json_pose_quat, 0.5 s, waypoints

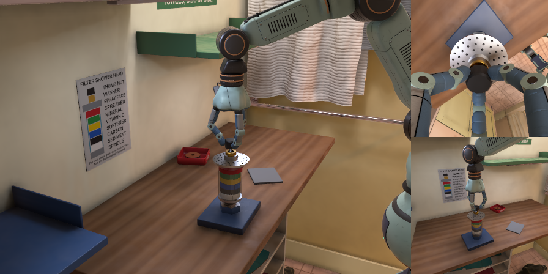R 429 261 225, 0 0 -100, -94 -35 0, 25, tips 0 -21 146, 18 10 146, -18 9 146. Base. Camera 8 1182 599, 45 -83 -34, -88 -47 -1
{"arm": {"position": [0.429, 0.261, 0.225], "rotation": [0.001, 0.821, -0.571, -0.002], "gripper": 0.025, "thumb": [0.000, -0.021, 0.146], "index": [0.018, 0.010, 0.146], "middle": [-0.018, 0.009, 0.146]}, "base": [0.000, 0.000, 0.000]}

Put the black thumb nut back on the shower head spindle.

{"arm": {"position": [0.429, 0.261, 0.216], "rotation": [0.000, 0.801, -0.598, -0.002], "gripper": 0.010, "thumb": [0.000, -0.008, 0.140], "index": [0.004, 0.001, 0.139], "middle": [-0.004, 0.000, 0.138]}}
